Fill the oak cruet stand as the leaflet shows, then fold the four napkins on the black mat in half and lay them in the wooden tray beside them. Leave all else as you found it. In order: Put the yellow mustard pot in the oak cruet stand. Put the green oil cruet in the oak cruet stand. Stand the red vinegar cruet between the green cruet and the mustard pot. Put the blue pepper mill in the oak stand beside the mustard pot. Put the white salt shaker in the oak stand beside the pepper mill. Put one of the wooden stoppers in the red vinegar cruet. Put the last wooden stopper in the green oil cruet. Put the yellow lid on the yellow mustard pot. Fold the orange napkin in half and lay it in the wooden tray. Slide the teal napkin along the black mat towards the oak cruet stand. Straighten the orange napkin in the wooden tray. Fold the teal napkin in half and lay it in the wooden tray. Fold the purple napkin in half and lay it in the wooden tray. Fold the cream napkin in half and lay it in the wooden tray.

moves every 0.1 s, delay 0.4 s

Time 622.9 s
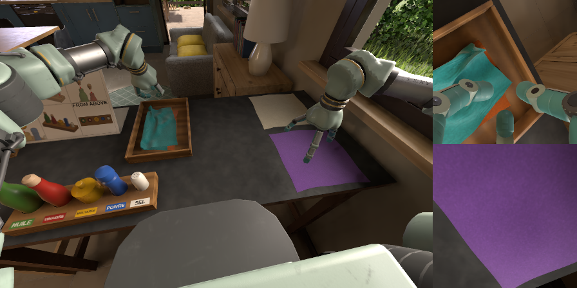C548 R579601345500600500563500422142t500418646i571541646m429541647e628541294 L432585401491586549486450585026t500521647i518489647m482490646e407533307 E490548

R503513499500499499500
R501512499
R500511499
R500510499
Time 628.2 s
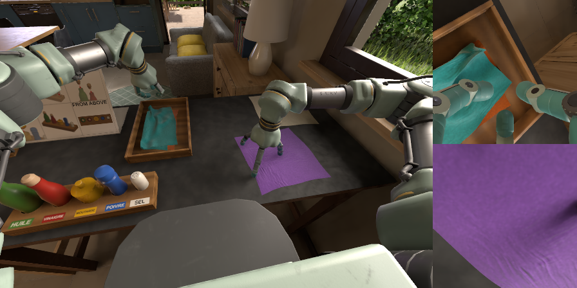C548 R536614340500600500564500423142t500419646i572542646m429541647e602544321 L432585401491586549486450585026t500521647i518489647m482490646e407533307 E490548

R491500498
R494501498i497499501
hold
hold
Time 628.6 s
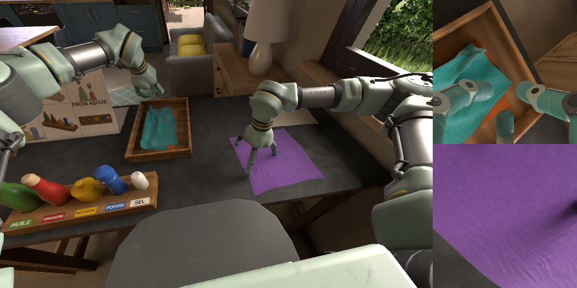C548 R531614340500600500564500423142t500418646i571541647m429541647e598545324 L432585401491586549486450585026t500521647i518489647m482490646e407533307 E490548

Rt500499500
Ri498498501
hold
R499500498
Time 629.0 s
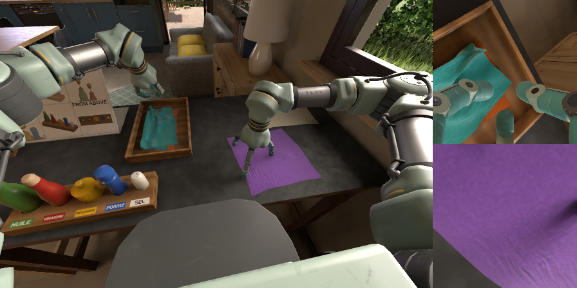C548 R529614340500600500564500423142t500418647i571541647m429541647e597545325 L432585401491586549486450585026t500521647i518489647m482490646e407533307 E490548

R500498498
R501496499m500499500
R503492499t500499500
R506489499i499500500 L500498498
R511488499500499500500t500501500i501501499
R516490499500498500500t500501500i502501499
R521494500500497500500
R524496500500497500500
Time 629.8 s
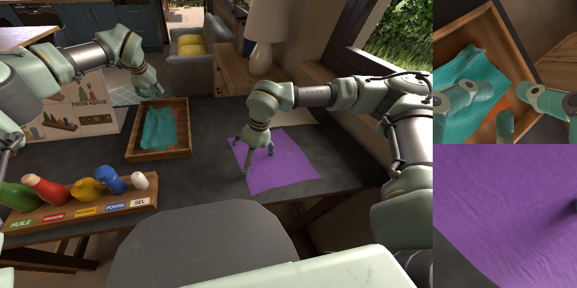C548 R530613340500600500564499423142t500417646i569540647m429541647e598544324 L432585401491587549486450585026t500521647i518489647m482490646e407533307 E490548

R526498500500497500500
R525499500500497500500
R523500500500497500500
R518502500500497500500
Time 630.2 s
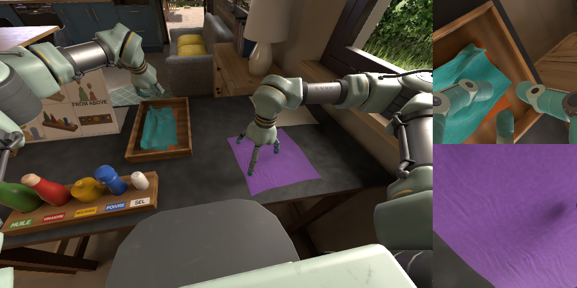C548 R535610340500600500566500425142t500418647i571541647m429540647e603542321 L432585401491586549486450585026t500521647i518489647m482490646e407533307 E490548

R513505499
R508507499
R505508499
R503507499
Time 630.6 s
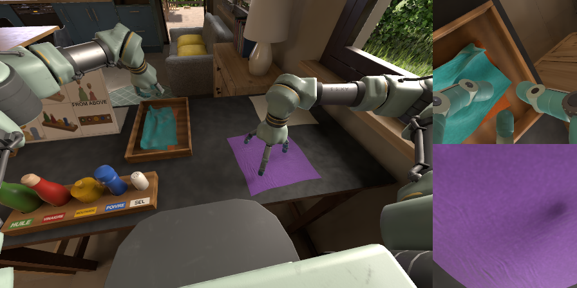C548 R543610340500600500568500427142t500418647i571541646m429540647e609542316 L432585401491586549486450585026t500521647i518489647m482490646e407533307 E490548

R502505499
hold
hold
Rm500501500
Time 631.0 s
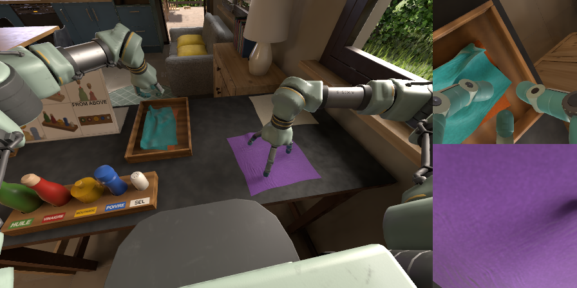C548 R546613340500600499569500428142t500418647i571541646m429540647e611544315 L432585401491586549486450585026t500521647i518489647m482490646e407533307 E490548

hold
Ri500501500
R500500499
hold
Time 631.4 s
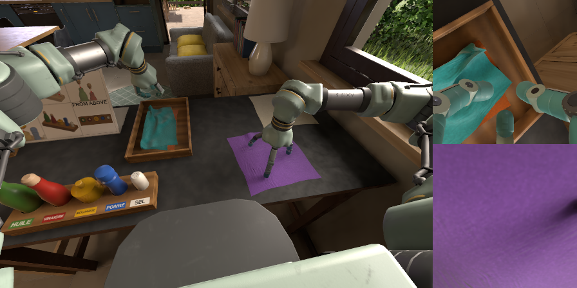C548 R547614340500600500569500428142t500418646i571541647m429541647e611544315 L432585401491586549486450585026t500521647i518489647m482490646e407533307 E490548

R499500499
R497500498m500501499
R493500497500501500500i501501500
R488500497
R484500496500501500500t500501501
R481500495500502499500
R479500494i498499501
R479500494500502499500m500499501
R478500495499502500500
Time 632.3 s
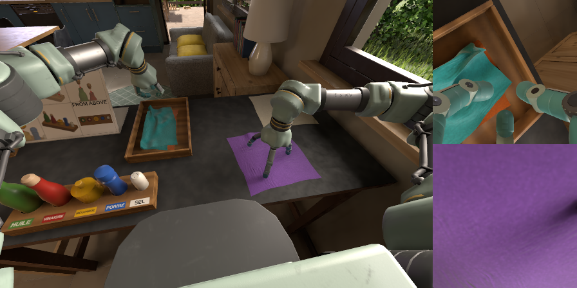C548 R544614340500600500569500427142t500418646i573542646m429542646e609544316 L432585401491586549486450585026t500521647i518489647m482490646e407533307 E490548

R478500495499502500500i499499500
R478501495
R478501494500502500500t500500499m499497500
R478501494500502500500e481499512
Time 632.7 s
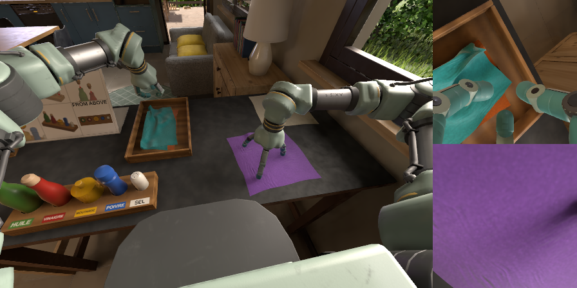C548 R539614339500600501567500426142t500419647i572542647m429543646e605545320 L432585401491586549486450585026t500521647i518489647m482490646e407533307 E490548

R478501494t500499499e480499512
R478501495500502499500m498497500
R478500495m497496500
R478500495500502500500
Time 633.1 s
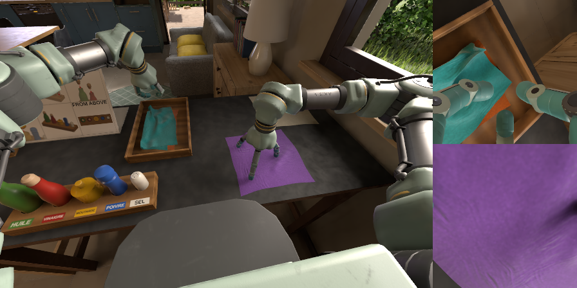C548 R532614338500600500565500424142t500419647i571541646m430542647e599545323 L432585401491586549486450585026t500521647i518489647m482490646e407533307 E490548

R478501495500502500500
R479501496500503500500
R479501498
R479501501
